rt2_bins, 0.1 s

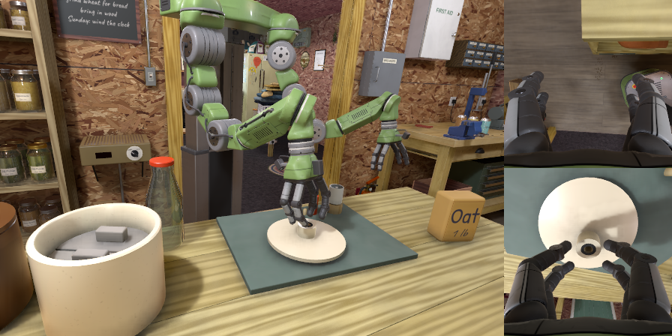R 565 -239 84, 23 -2 -97, 8 100 0, 47, tips 18 -31 147, 18 31 147, -18 31 146, -18 -31 146. L 502 444 69, 21 1 -98, -37 -93 -9, 126, tips 18 74 147, 18 -74 147, -18 -74 147, -18 74 147. Base. Camera 900 -769 396, -67 67 -31, 70 71 4

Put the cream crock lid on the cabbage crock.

0 129 128 124 128 128 128 161 128 128 128 128 128 128 128 128 128 128 128 128 128 128 128 128 128 128 0 128 128 128 128 128 128 128 128 128 128 128 128 128 128 128
